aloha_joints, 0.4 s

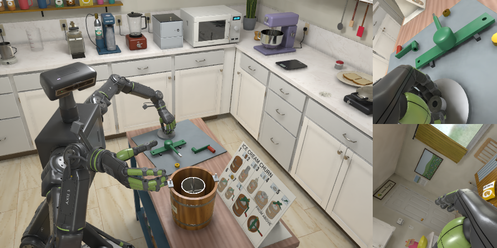R joints 55 67 13 127 38 -89 127, 408 -435 1455, 95 26 15, 27 -96 -4, 96, tips 15 -12 123, 21 106 124, 4 106 125, -13 107 122, -28 104 102. L joints 43 87 -79 60 151 -59 -102, 334 598 840, 0 0 -100, -68 73 0, 23, tips 15 -27 124, 21 -65 126, 4 -65 125, -13 -64 122, -28 -66 109. Torso joints 451. Base. Camera 489 -1047 1946, -1 84 -54, 100 3 1
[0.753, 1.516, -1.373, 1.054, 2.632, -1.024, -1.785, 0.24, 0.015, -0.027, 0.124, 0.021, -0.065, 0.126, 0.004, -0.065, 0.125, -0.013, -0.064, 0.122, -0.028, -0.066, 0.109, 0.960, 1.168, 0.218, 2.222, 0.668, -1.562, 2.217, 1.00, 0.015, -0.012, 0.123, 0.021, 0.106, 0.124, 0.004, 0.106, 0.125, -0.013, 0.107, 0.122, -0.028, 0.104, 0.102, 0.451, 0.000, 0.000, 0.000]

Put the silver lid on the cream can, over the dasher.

[0.753, 1.517, -1.373, 1.054, 2.632, -1.024, -1.785, 0.05, 0.018, -0.055, 0.115, 0.020, -0.051, 0.121, 0.005, -0.058, 0.122, -0.013, -0.060, 0.122, -0.028, -0.062, 0.109, 0.960, 1.167, 0.219, 2.222, 0.668, -1.562, 2.217, 1.00, 0.015, -0.012, 0.123, 0.021, 0.106, 0.124, 0.004, 0.106, 0.125, -0.013, 0.107, 0.122, -0.028, 0.104, 0.102, 0.451, 0.000, 0.000, 0.000]
